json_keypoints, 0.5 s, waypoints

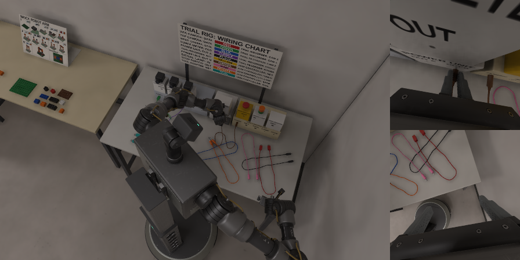R 390 -343 209, 34 16 -93, 42 -91 0, 110. L 593 259 74, 43 25 -87, 50 -87 0, 12. Base. Camera -194 -463 1874, 29 38 -88, 79 -62 -1
{"right": {"points": [349.3, -361.8, 320.4, 362.1, -283.8, 209.1, 417.0, -401.6, 208.8]}, "left": {"points": [541.0, 229.2, 178.3, 600.5, 244.9, 74.0, 584.7, 272.4, 74.0]}, "base": [0.0, 0.0, 0.000]}

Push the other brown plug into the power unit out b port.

{"right": {"points": [350.6, -361.2, 320.1, 363.3, -283.3, 208.8, 418.2, -401.2, 208.4]}, "left": {"points": [545.2, 231.2, 177.8, 602.6, 252.4, 74.1, 592.5, 269.7, 74.0]}}
